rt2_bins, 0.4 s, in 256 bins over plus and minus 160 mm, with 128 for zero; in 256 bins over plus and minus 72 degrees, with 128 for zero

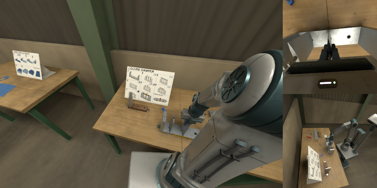R 321 -127 120, 0 0 -100, -22 -98 0, 11. Base. Camera 6 153 680, 72 3 -69, 4 -100 0

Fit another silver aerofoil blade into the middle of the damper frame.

0 128 128 127 128 128 128 176 128 128 128
